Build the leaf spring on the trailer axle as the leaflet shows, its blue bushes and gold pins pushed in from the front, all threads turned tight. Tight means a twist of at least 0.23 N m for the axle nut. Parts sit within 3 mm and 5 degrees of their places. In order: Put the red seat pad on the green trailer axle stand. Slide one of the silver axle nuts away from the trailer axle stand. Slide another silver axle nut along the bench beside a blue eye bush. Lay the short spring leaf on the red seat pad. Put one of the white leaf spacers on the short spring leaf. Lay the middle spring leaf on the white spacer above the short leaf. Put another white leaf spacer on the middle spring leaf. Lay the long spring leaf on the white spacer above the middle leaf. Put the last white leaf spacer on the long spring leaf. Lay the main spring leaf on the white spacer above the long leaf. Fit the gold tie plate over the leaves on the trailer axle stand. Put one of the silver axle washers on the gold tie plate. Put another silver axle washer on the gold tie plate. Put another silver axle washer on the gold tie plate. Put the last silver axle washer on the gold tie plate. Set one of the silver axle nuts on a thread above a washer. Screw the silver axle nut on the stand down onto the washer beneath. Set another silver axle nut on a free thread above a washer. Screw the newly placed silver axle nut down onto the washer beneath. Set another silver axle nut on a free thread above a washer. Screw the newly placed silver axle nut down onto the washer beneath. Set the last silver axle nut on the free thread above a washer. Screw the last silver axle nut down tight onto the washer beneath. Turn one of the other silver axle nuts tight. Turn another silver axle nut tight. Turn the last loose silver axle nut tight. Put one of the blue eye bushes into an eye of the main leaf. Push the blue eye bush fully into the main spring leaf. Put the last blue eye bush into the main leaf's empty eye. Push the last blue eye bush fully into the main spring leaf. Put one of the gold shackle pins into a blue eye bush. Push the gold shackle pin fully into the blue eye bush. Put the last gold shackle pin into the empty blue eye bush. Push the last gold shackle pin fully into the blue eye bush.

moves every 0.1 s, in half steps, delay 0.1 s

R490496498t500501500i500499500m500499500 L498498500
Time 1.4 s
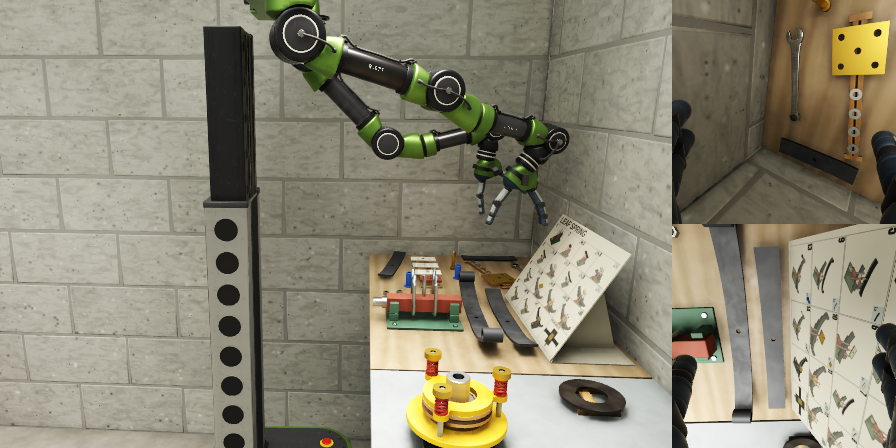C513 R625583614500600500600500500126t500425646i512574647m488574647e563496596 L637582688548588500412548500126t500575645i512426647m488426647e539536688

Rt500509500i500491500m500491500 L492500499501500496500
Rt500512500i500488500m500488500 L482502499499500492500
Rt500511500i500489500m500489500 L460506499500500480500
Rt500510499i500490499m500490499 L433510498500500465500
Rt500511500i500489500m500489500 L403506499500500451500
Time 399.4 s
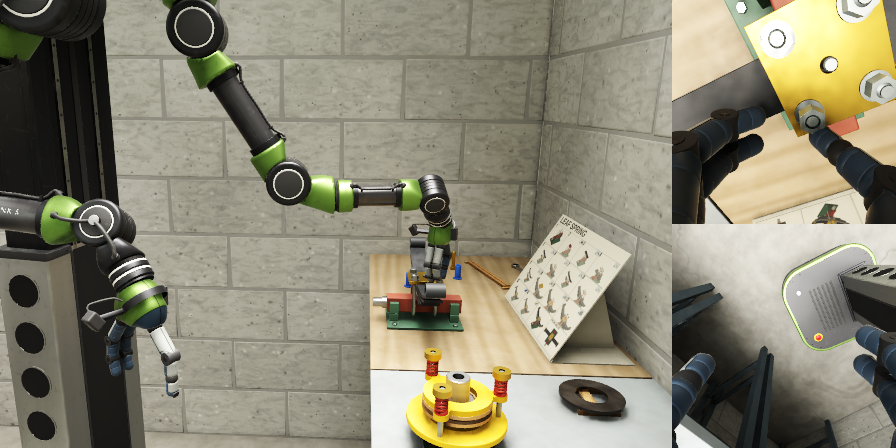C513 R428606438499600501417499555103t500439645i512559647m488559647e330529448 L567613583500600500554500584031t500527647i512478647m488478647e472548560

L478500493t500494498
L474498501
L475500511
L479500521t500501500
L481502527t500503501
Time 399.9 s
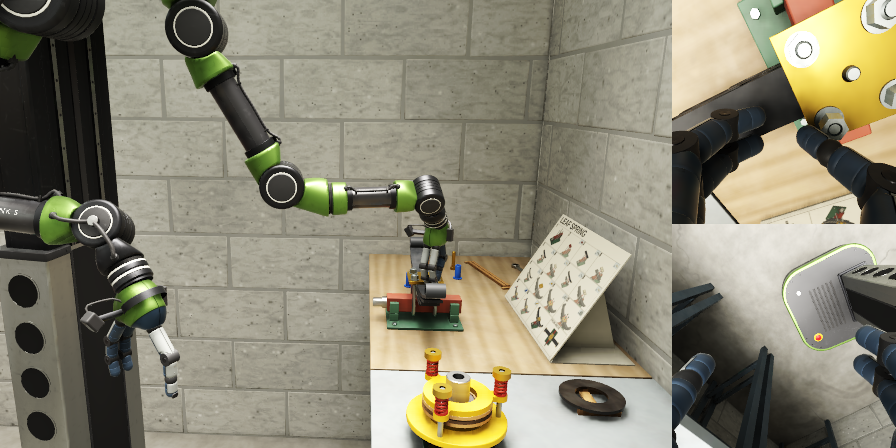C513 R427606438499600501417499555103t500439645i512559647m488559647e329529448 L564613580500600500554500584022t500517644i512478647m488478647e468551559

L488500531t500506502
L494502530t500509503
L502502530t500511503
L511502525t500512504
L519502515t500513504
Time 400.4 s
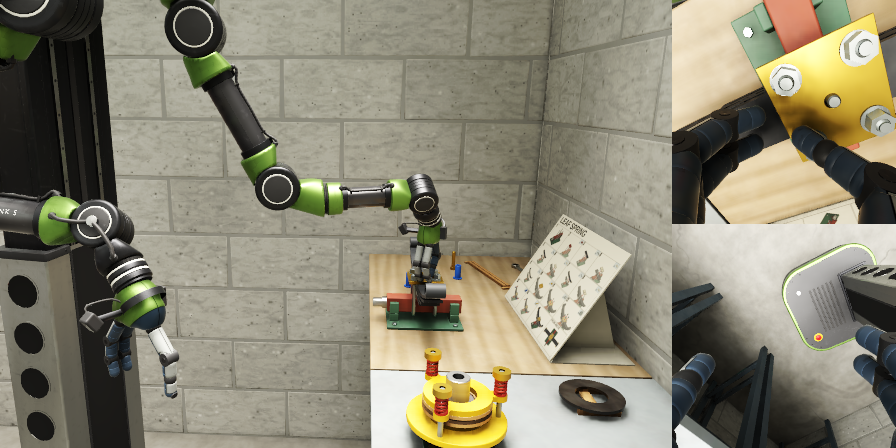C513 R427606438499600501417499555103t500439645i512559647m488559647e330529448 L561613586500600500554500584020t500515643i512478647m488478647e466551560

L524500503t500510502
L524498493
L519498483t500499500
L515498477t500495499
L509498473t500494499
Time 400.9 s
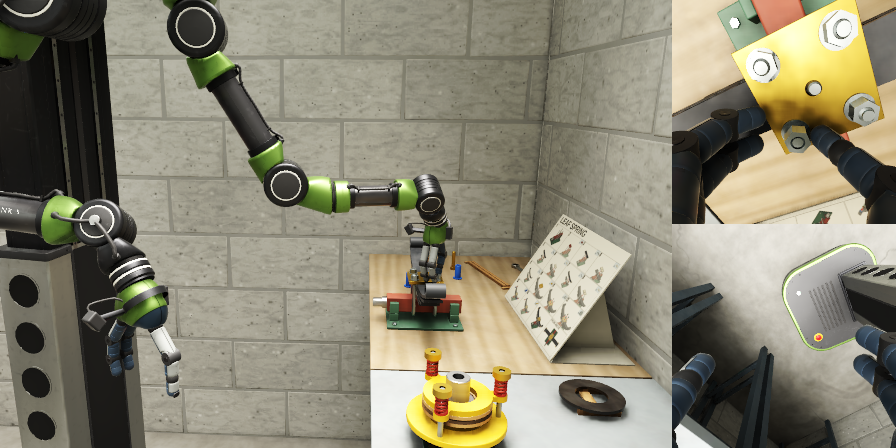C513 R428606438499600501417499555103t500439645i512559647m488559647e330529448 L565614587500600500554500584033t500529647i512478647m488478647e470549561

L504498472t500493499
L496500472t500492498
L491500474t500491498
L483500481
L477498491t500494498
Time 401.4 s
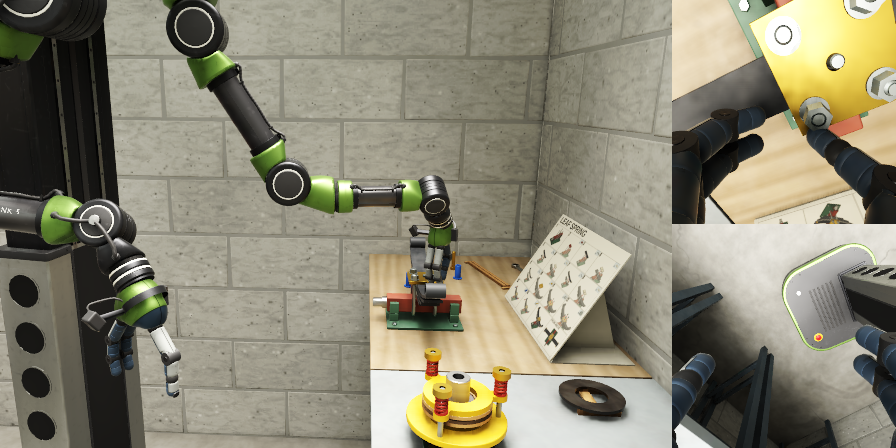C513 R428606438499600501417499555103t500439645i512559647m488559647e330529448 L567614581500600500554500584029t500524646i512478647m488478647e472549559

L474498503
L475500513
L479500521t500501500
L481502527t500503501
L488502531t500506502
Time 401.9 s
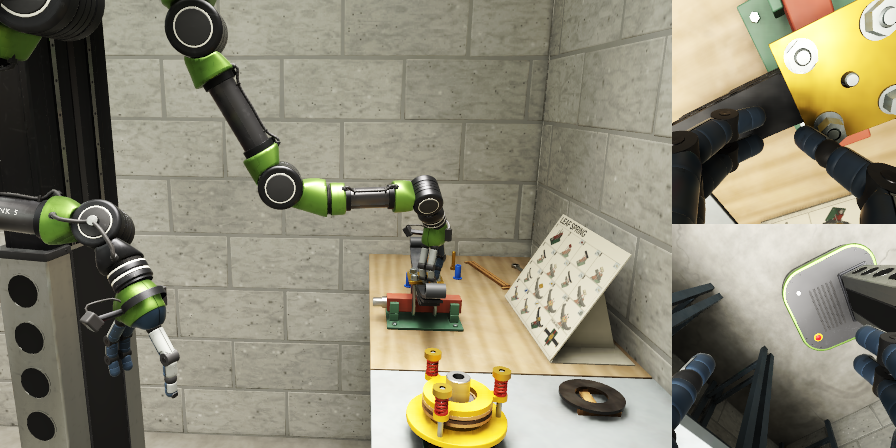C513 R427606438499600501417499555103t500439645i512559647m488559647e329529448 L563614581500600500554500584020t500516643i512478647m488478647e468551559

L494502530t500509503
L502502528t500511504
L511502523t500513504
L519502515t500514504
L524502505t500511502
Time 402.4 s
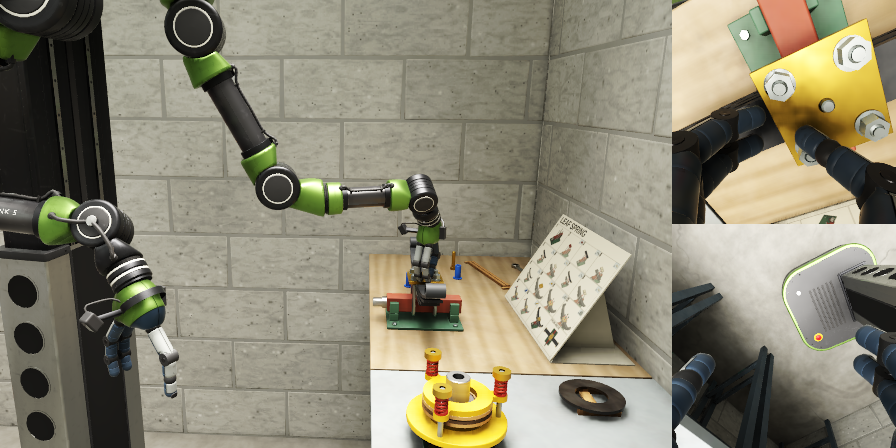C513 R427606438499600501417499555103t500439645i512559647m488559647e330529448 L561614587500600500554500584024t500519645i512478647m488478647e467551561

L524500493
L519500483t500502500
L515500477t500499500
L511500473t500498500
L504500472t500496500
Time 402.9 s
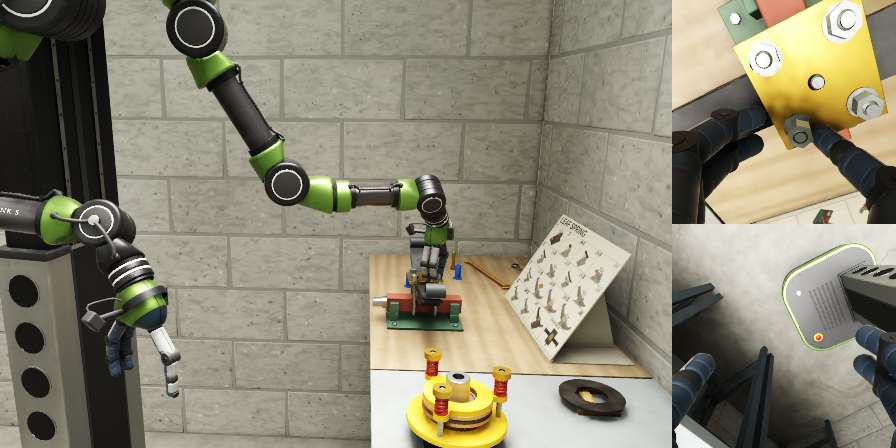C513 R428606438499600501417499555103t500439645i512559647m488559647e330529448 L566614586500600500554500584034t500530647i512478647m488478647e471549561

L497500474t500495499
L491500476t500493499
L485500483t500492498
L479500491t500491498
L474500501t500493498
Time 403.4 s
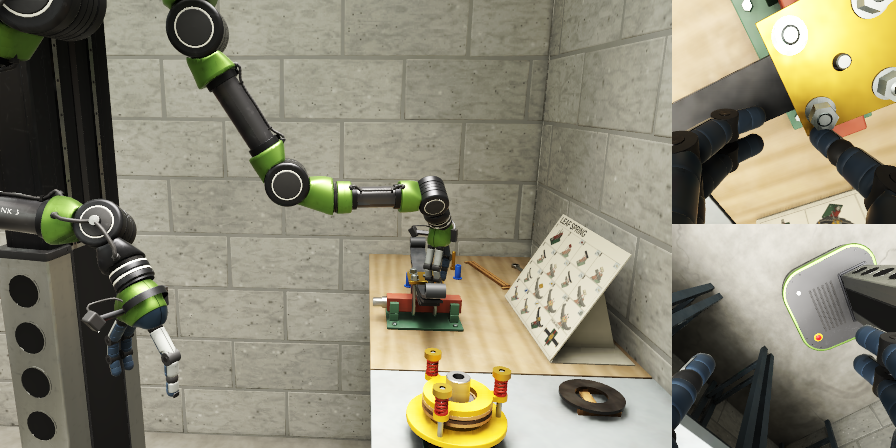C513 R428606438499600501417499555103t500439645i512559647m488559647e330529448 L567614581500600500554500584031t500527646i512478647m488478647e471549559

L475500511t500495499
L475500521
L480500529
L484500533t500504501
L494502532t500507502
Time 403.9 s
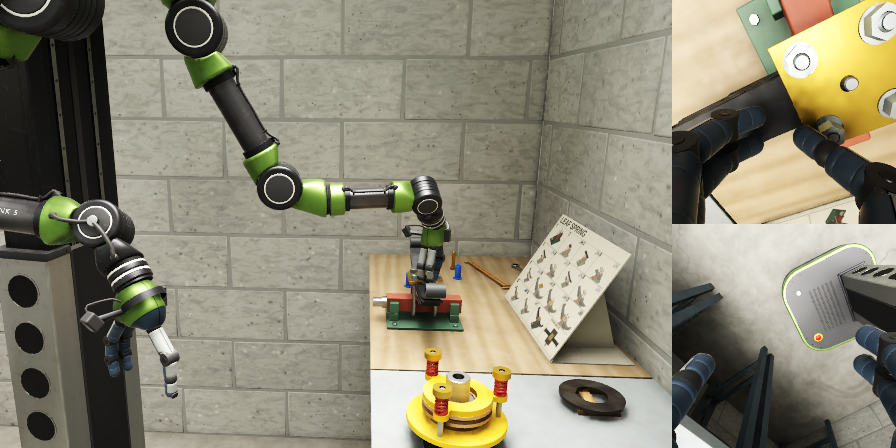C513 R427606438499600501417499555103t500439645i512559647m488559647e329529448 L562614582500600500555500584019t500514643i512478647m488478647e467551559

L502502532t500510503
L509502526t500512504
L519502517t500514504
L524500505t500512503
L524502495t500510502
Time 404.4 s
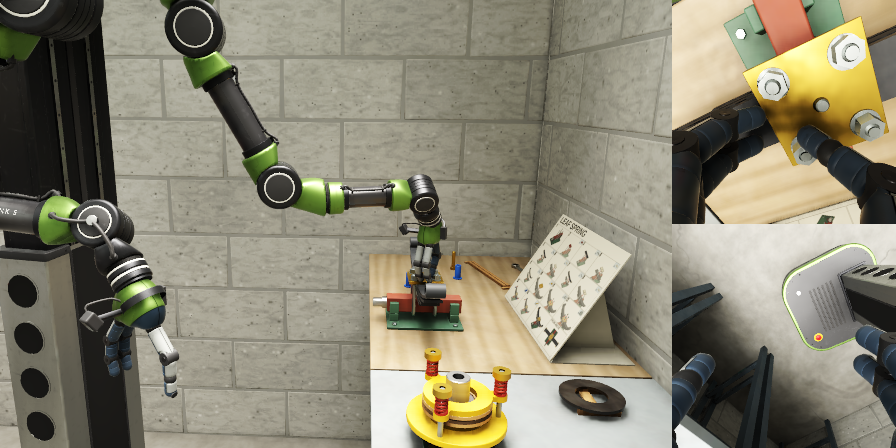C513 R427605438499600501417499555103t500439645i512559647m488559647e330529448 L562614587500600500554500584024t500519645i512478647m488478647e468551561

L522502493t500507501
L518500501
L512500507t500501501
Lt500499500
Lt500498500
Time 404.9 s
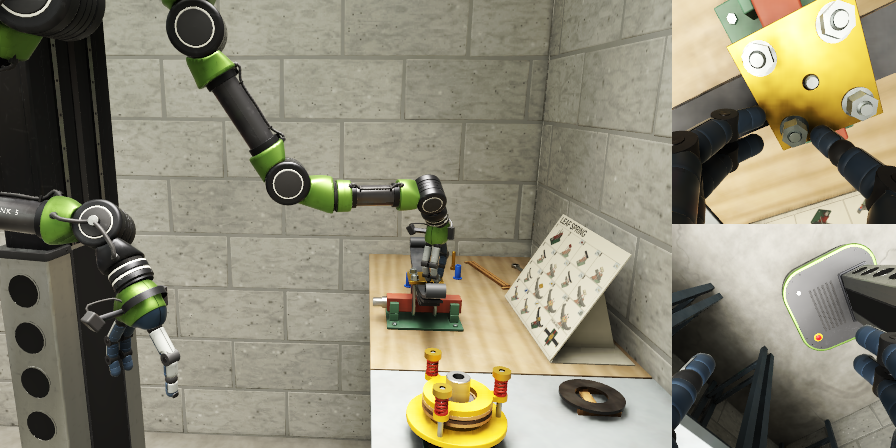C513 R428606438499600501417499555103t500439645i512559647m488559647e330529448 L566614587500600500554500584033t500528647i512478647m488478647e472548561

Lt500498500
Lt500498500
Lt500497500
L498498500t500497499
L498490500t500497499
L498480500t500497499
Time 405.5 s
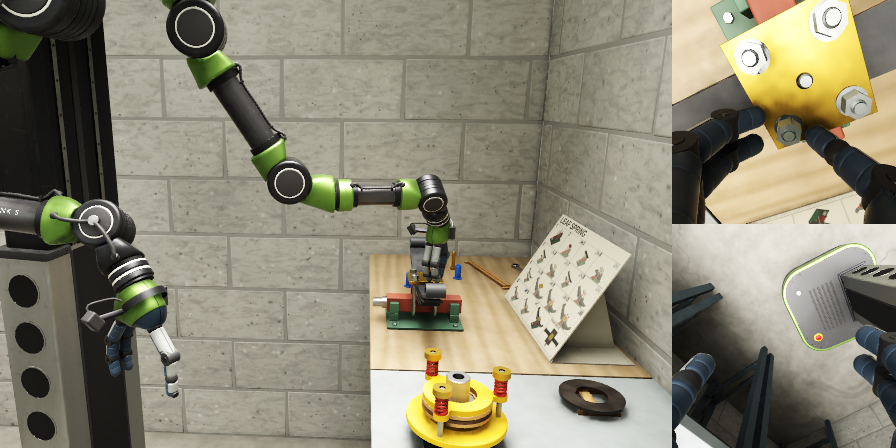C513 R428606438499600501417499555103t500439645i512559647m488559647e330529448 L567614588500600500554500584029t500524646i512478647m488478647e472548562

L498468500t500499500
L498468500
L498474500
hold
hold
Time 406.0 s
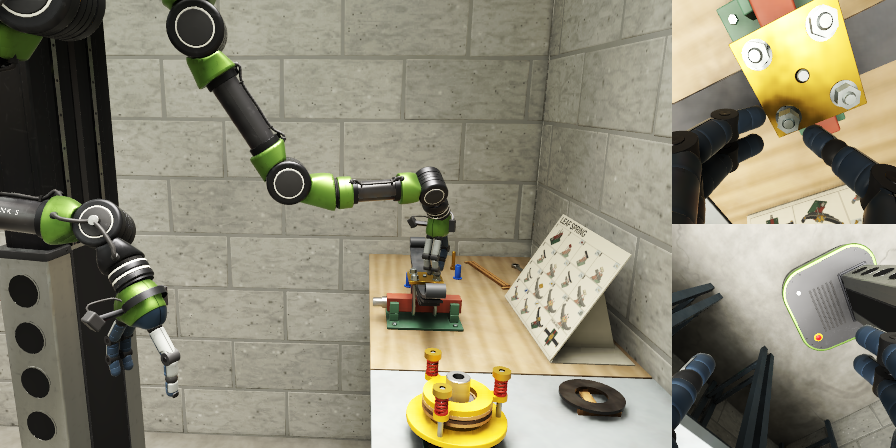C513 R428606438499600501417499555103t500439645i512559647m488559647e330529448 L567609588500600500554500584027t500523646i512478647m488478647e472548562

hold
hold
L498510502
L498520504
L498528504
L498528502
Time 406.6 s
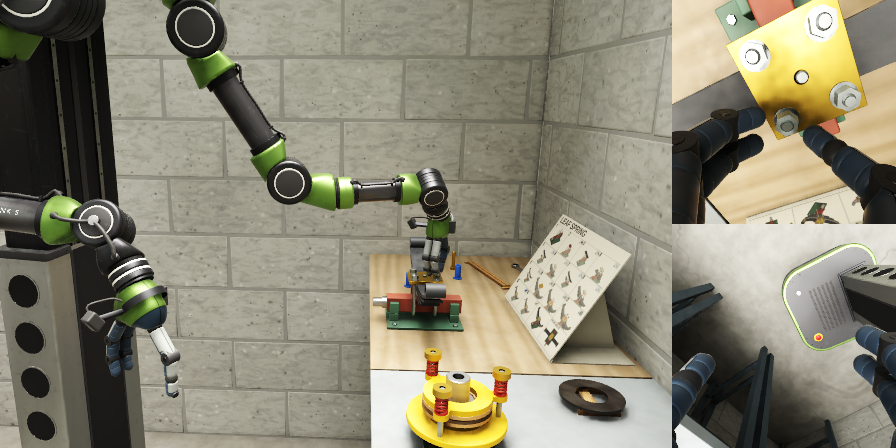C513 R428606438499600501417499555103t500439645i512559647m488559647e330529448 L567611588500600500554500584027t500523646i512478647m488478647e472548562

L498520500
hold
hold
hold
L499500484
L500500470
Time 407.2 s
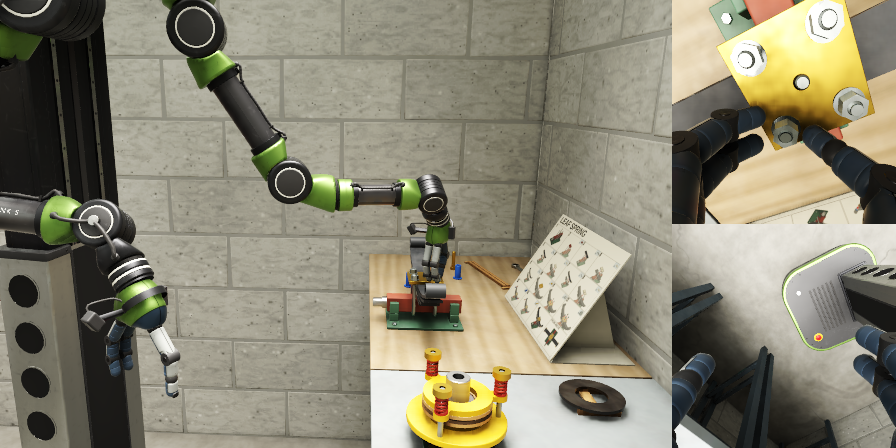C513 R428606438499600501417499555103t500439645i512559647m488559647e330529448 L567614589500600500554500584027t500523646i512478647m488478647e472548562

L500500460
L498500462
L492500468500500500500
L487502475t500496499
L481502483t500495499
